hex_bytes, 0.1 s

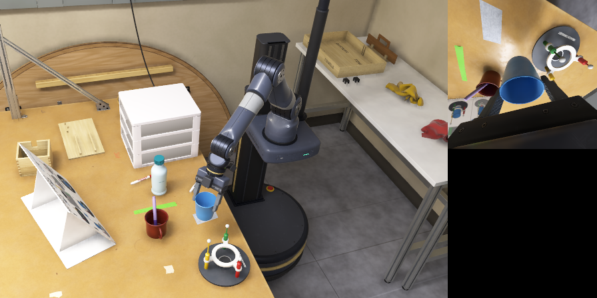R 43 1220 1187, -20 93 -30, 84 0 -55, 78. Base. Camera 1407, 6 63 77, 100 -9 0

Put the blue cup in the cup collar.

7578D077C7CE7FF7C6615800800800
